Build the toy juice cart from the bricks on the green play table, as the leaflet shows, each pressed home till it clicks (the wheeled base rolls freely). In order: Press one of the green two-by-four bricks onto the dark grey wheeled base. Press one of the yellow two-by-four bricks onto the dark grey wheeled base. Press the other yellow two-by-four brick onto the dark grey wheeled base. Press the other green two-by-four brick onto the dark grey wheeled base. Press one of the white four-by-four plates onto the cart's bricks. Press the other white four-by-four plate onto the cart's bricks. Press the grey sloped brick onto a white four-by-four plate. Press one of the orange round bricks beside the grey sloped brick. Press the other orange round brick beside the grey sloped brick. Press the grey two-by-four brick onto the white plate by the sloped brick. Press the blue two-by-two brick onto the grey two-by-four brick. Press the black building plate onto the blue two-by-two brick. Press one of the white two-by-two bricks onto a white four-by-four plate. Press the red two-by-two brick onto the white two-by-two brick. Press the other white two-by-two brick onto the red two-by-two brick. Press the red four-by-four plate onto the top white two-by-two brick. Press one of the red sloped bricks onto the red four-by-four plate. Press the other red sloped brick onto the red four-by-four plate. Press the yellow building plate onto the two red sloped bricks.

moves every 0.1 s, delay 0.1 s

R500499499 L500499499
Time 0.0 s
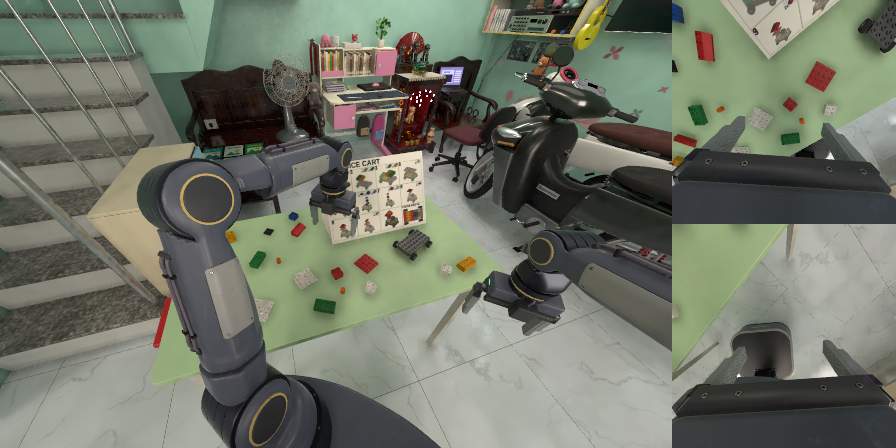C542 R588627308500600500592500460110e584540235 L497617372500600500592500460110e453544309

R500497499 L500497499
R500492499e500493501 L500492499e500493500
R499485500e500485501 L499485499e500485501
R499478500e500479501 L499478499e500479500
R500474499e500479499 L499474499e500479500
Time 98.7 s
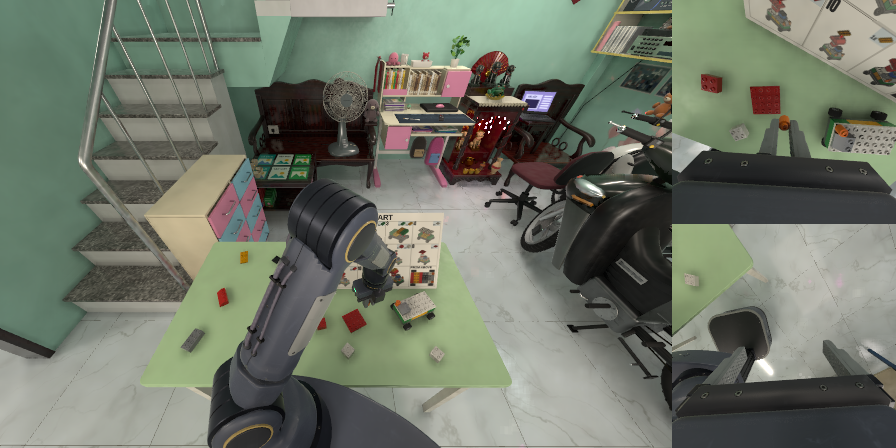C542 R625627244500600500587500450110e566541199 L532672340499600500593501537015e501551303

L563499484
L553508486500499500500
L541515489
L523519494
L508517498
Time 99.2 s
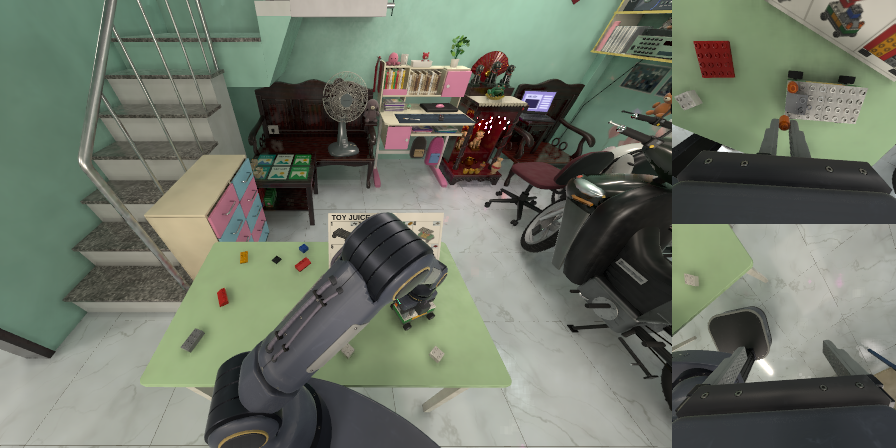C542 R625627244500600501587501450110e566541199 L557676334499600500593501538015e517561299

L499510500
L498503500500500499500
hold
hold
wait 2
L498499500
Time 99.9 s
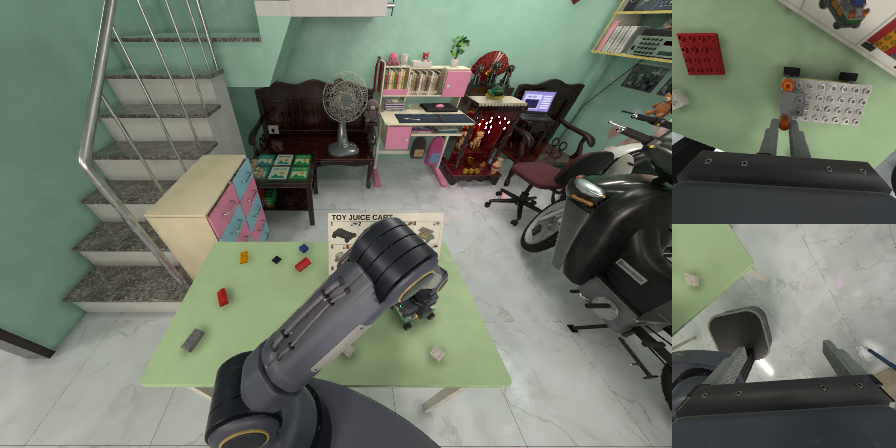C542 R625627244500600501587501450110e566541199 L557679334500600500593500538015e518562300

hold
L498499500
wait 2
L499501501
L498502502
L498503502
L499502501
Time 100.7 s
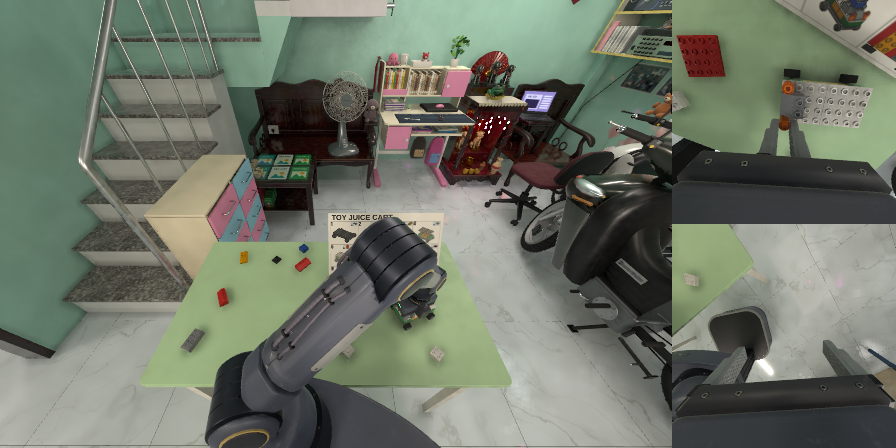C542 R625627244500600501587501450110e566541199 L557680335500600500593500538015e518563300

L499502500
L499502499
hold
hold
hold
L499503499
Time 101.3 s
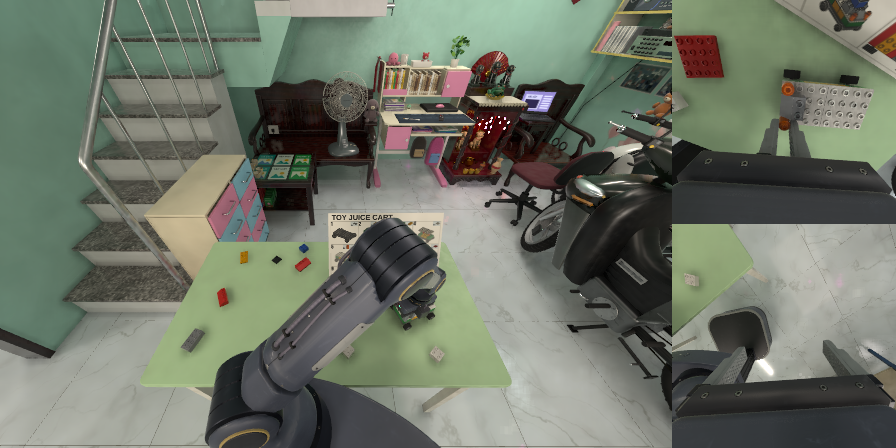C542 R625627244500600501587501450110e566541199 L557681335500600500593500538015e518563301

L499506499
hold
hold
L498503499
L498502499
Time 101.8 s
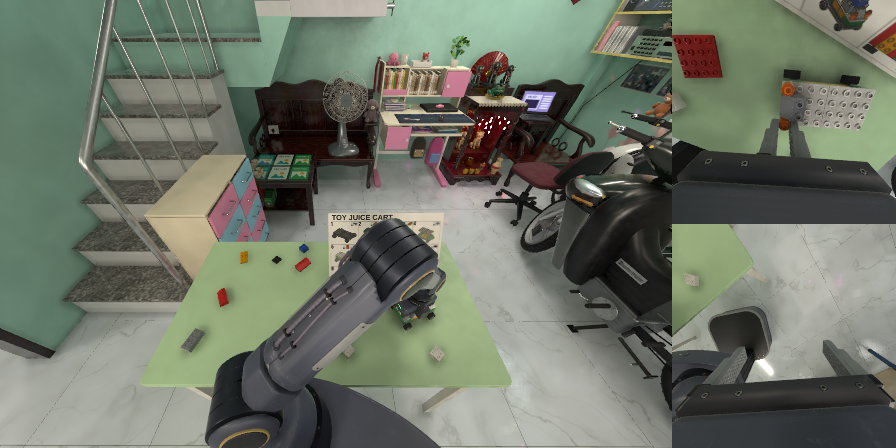C542 R625627244500600501587501450110e566541199 L557681335500600500593500538015e519563301

hold
hold
L498502499500500500540
L498502499500500500540
L499502499500500500540
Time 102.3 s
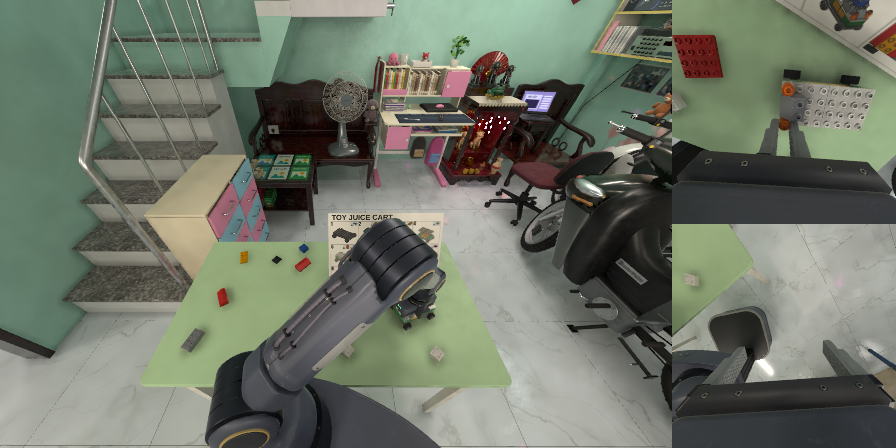C542 R625627244500600501587501450110e566541199 L557681335500600500593500538015e518563301

L499502499500500500540
L499502499499500500540
L499499500500500500540
L499498500500500500533
hold
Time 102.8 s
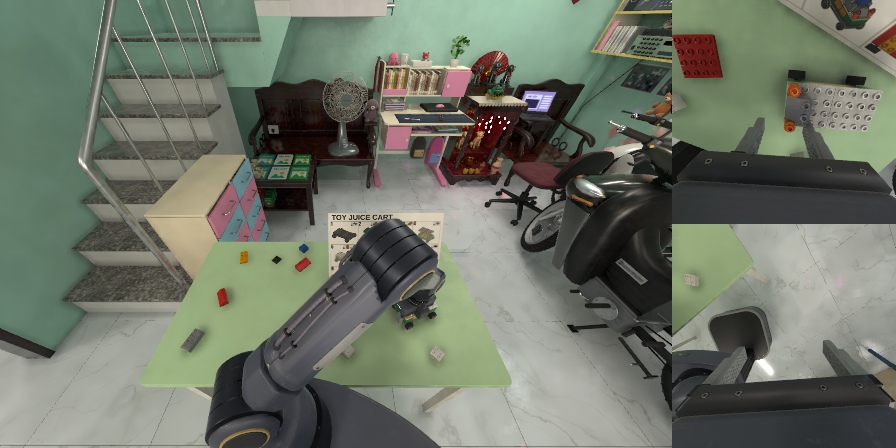C542 R625627244500600501587501450110e566541199 L557682335499600500593501538068e519564301

hold
hold
L499497500
L499488500
L495478499e492486491
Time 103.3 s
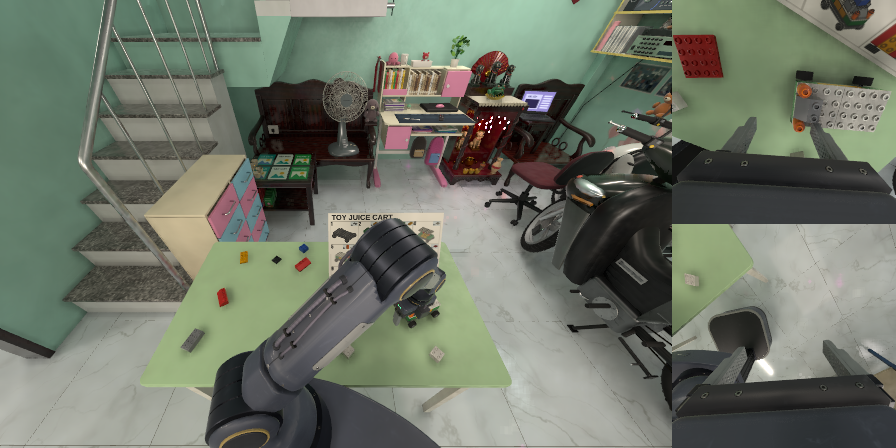C542 R625627244500600501587501450110e566541199 L557679335500600500593500538077e518563300

L478472498500497500500
L459473497500494500500
L443480496500492500500
L438489495500491500500
L435496495500491500500
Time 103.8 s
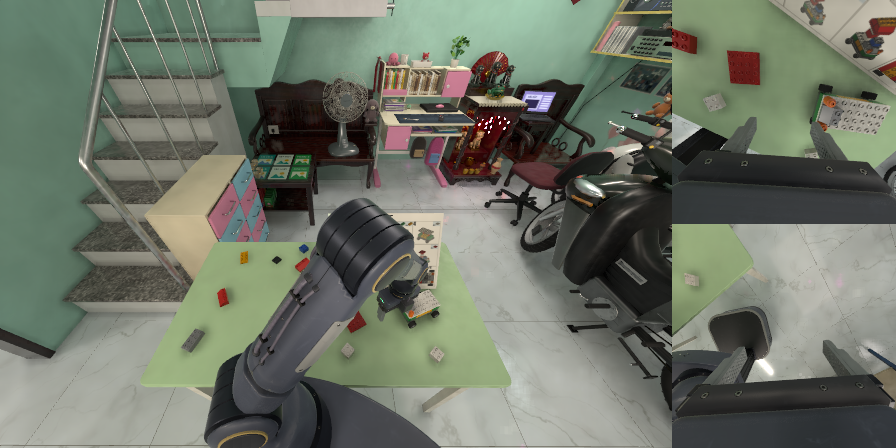C542 R625627244500600501587501451110e566541199 L536669333500600500588500547077e503550297

L436499495500491500500
L434500495500491500500
L436501495500491501500
L434502495500491501500
L436503495500491501500
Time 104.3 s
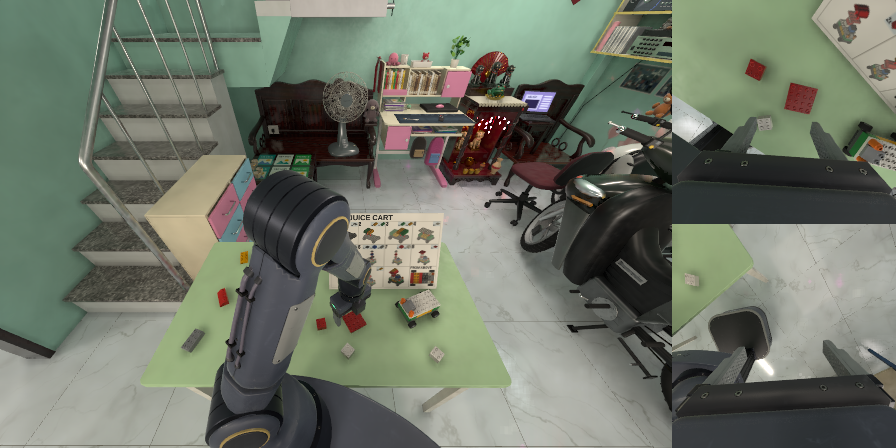C542 R625627244500600501587501450110e566541199 L499670331500600500578500562077e485542298

L435504495500491500500
L435505496500491500500
L436505496500491501500
L435506496500490501500
L436506495500491501500
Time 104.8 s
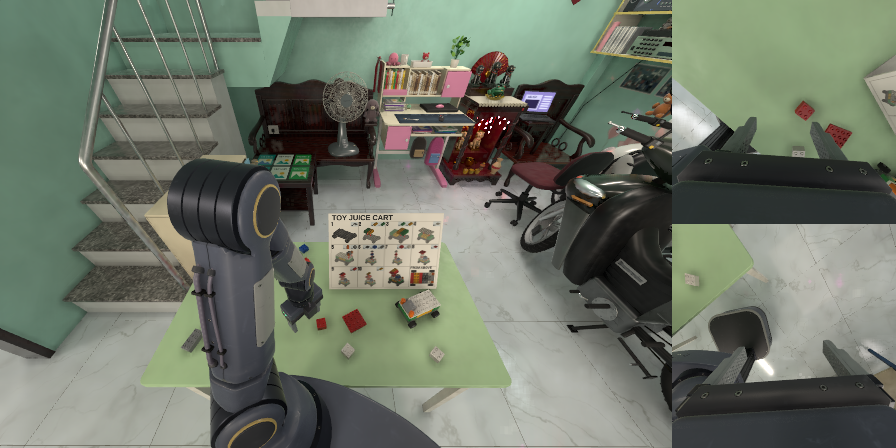C542 R625627244500600501587501450110e566541199 L467673328501600500567500575077e465540302

L436507496500491501500
L435508496500491501500
L434508497500491501500
L436508496500491501500
L435508496500491501500
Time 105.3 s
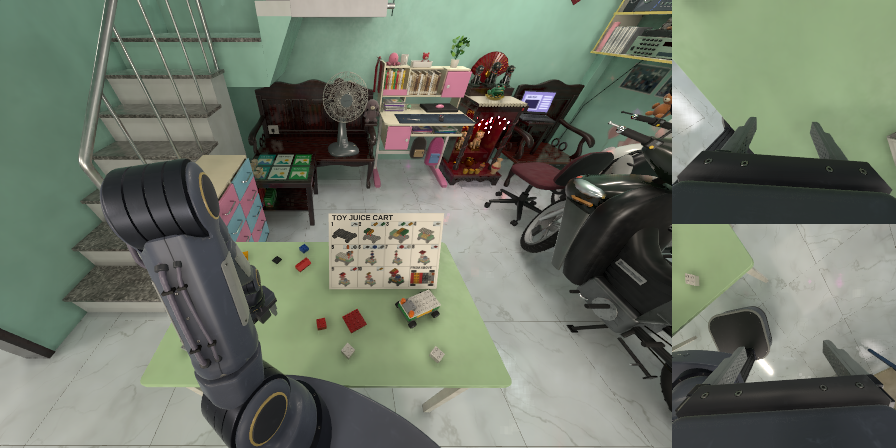C542 R625627244500600501587501451110e567541199 L437676326500600500555500583077e446543305

L436509496500491501500
L437510496500491501500
L436510496500491500500
L436510495500491500500
L437511495500491501500
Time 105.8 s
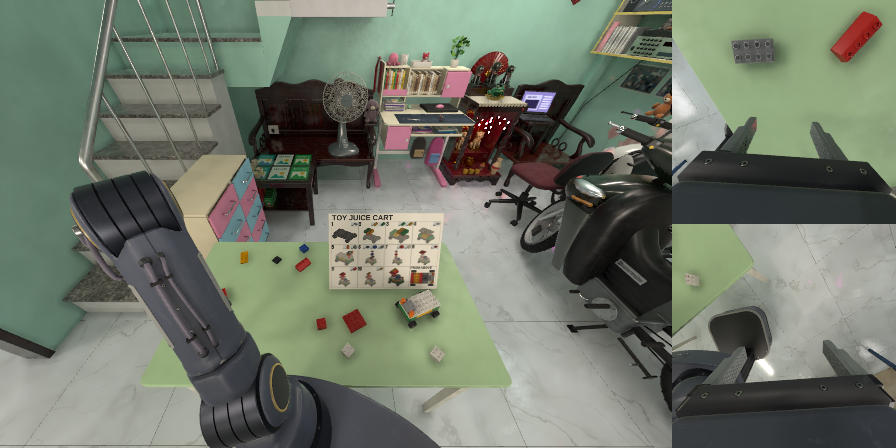C542 R625627244500600501587501451110e567541199 L404681324501600500541500591077e430550309

L440513495500491501500
L453512496500493500500
L466510497501495500500
L483505499
L494502499
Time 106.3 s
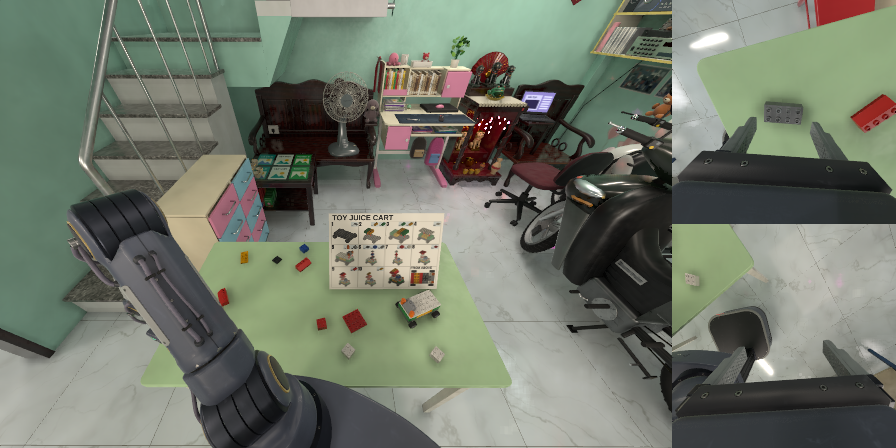C542 R625627244500600501587500450110e567541199 L382687322501600500531500595077e419560313

hold
hold
hold
hold
L502499499
hold
